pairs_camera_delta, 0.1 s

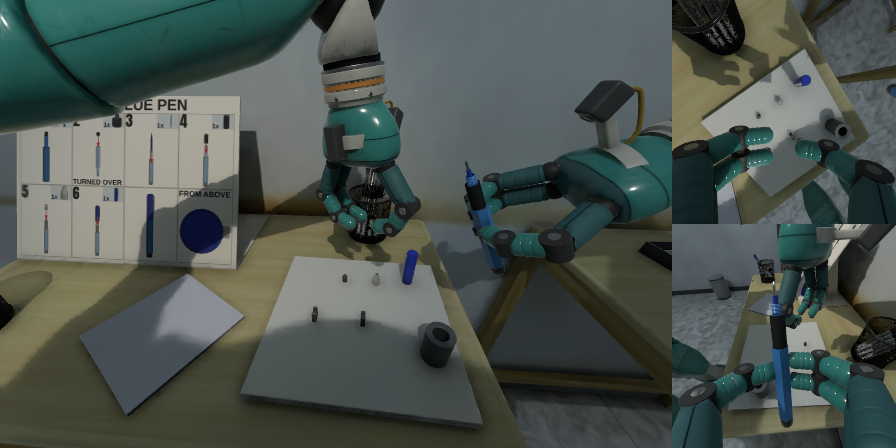R 145 6 254, -85 39 36, 12 -53 84, 9, tips 0 -15 130, 12 11 129, -12 12 131. L 40 6 310, 15 85 51, 72 26 -65, 20, tips 0 19 130, 12 -18 131, -12 -18 131. Base. Head 6 32. Camera 297, 0 -85 -52

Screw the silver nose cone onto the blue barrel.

R: position x=+0 y=+0 z=+0 grip=-9 thumb thumb_x=+0 thumb_y=+8 thumb_z=-4 index index_x=+0 index_y=-7 index_z=-4 middle middle_x=+0 middle_y=-6 middle_z=-3 | L: position x=+13 y=+29 z=+31 rotation rx=+1.4 ry=+3.6 rz=+8.1 grip=-1 thumb thumb_x=+0 thumb_y=+0 thumb_z=+0 index index_x=+0 index_y=+0 index_z=+0 middle middle_x=+0 middle_y=+0 middle_z=+0 | base forward=+0 left=+0 turn_left=+0.0
